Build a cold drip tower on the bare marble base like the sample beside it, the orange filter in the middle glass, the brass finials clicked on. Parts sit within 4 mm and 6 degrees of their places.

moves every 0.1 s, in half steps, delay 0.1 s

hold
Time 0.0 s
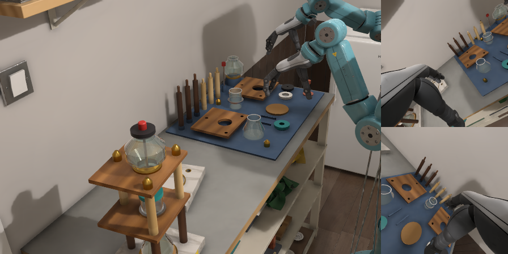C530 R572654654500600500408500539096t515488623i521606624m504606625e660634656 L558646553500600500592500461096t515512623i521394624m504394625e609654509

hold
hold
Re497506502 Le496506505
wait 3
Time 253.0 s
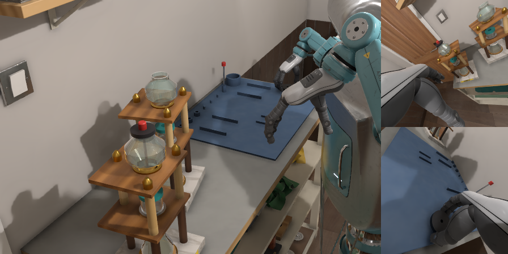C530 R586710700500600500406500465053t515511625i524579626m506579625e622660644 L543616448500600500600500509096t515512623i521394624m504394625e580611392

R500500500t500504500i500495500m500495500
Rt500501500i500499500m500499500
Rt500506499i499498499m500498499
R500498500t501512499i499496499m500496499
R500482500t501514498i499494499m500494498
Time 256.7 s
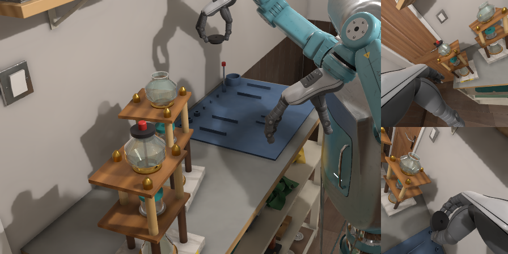C530 R503614588501600500400501501047t515514624i525575625m507575625e555608640 L543616448500600500600500509096t515512623i521394624m504394625e580611392

R437488414498508501500e435462432
R438490413500508500500e446460430
R437490412501508502500e449462423
R436492413499508503500e451470419
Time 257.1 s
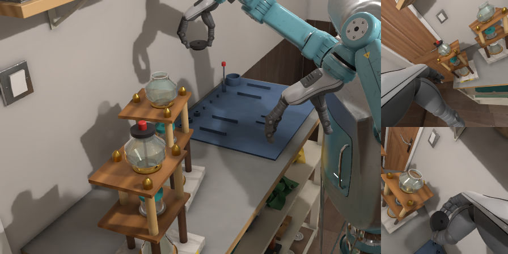C530 R491612572501600500400501507047t515514624i525575625m507575625e545602629 L543616448500600500600500509096t515512623i521394624m504394625e580611392

R436496413499508503500
R437498414501508502500
R437498414500506500500
R439500418498506501500
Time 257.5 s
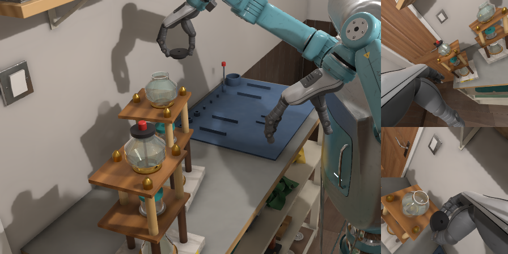C530 R478611553501600500401501513047t515514624i525575625m507575625e534596610 L543616448500600500600500509096t515512623i521394624m504394625e580610392

R443502425499506503500
R457502444499506503500
R473502463
R487500482
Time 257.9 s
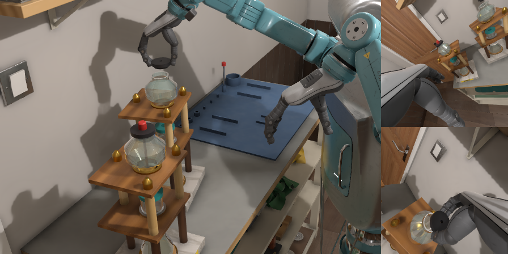C530 R467611538500600500401501517047t515514624i525575625m507575625e529594588 L543616448500600500600500509096t515512623i521394624m504394625e580610392

R495500496500500500500
hold
hold
R502510499
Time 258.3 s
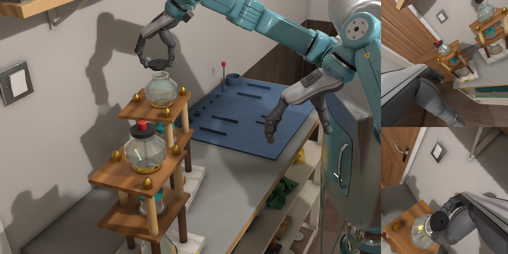C530 R466611538501600500401501517047t515514624i525575625m507575625e529594587 L543616448500600500600500509096t515512623i521394624m504394625e580610392

R502520499
R500526500
R500524500e498508513
R500520500e498506508
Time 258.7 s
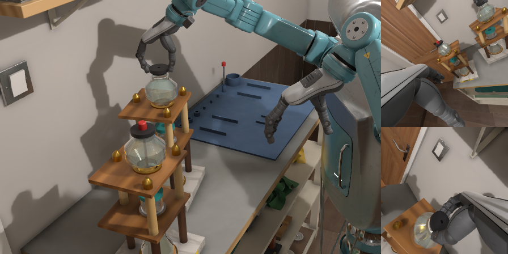C530 R466616537500600500401500517047t515514624i525575625m507575625e528597589 L543616448500600500600500509096t515512623i521394624m504394625e580610392

R500512500e501500506
R500510500e500502504
hold
hold
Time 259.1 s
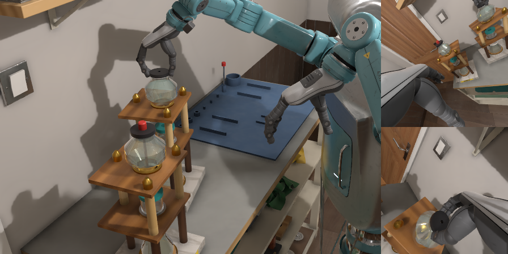C530 R466618537500600500401500517046t515514624i525575625m507575625e528597590 L543616448500600500600500509096t515512623i521394624m504394625e580611392

hold
Rt500507500i499496500m500496500
Rt500499500i500499500m500499500
Ri500501500m500501500
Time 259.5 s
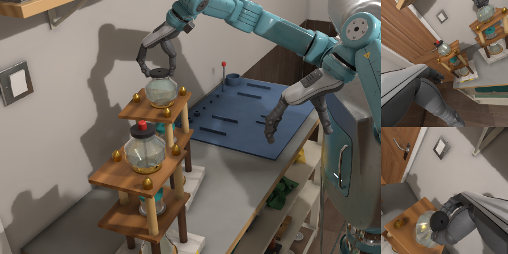C530 R466618537500600500401500517047t515513624i525575626m507576625e528597590 L543616448500600500600500509096t515512623i521394624m504394625e580611392

Rt500499500i500502500m500502500
Rt500499500i500503500m500503500
Rt500498500i500503500m500503500
Rt500494500i500509500m500509500
Rt500496500
